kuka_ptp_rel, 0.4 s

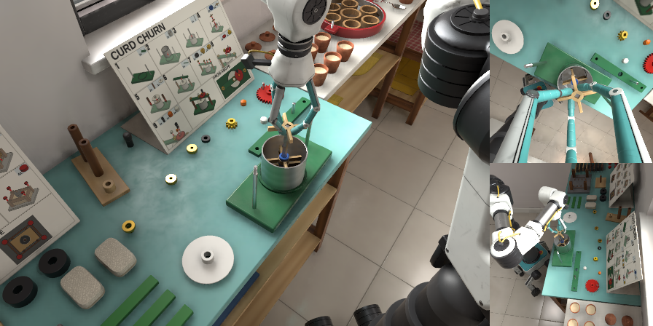R joints 78 118 -80 139 -89 85 -19, 192 -407 994, 0 -2 -100, -76 -65 1, 15, tips 0 -4 198, 17 10 199, -16 9 199. Torso joints 393. Base. Camera 401 134 1556, -14 -63 -76, -98 22 0

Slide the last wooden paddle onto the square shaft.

PTP_REL {A1 -0.81, A2 -0.17, A3 -2.55, A4 -0.03, A5 -2.21, A6 -2.43, A7 -0.84}
GRIP(0.0)
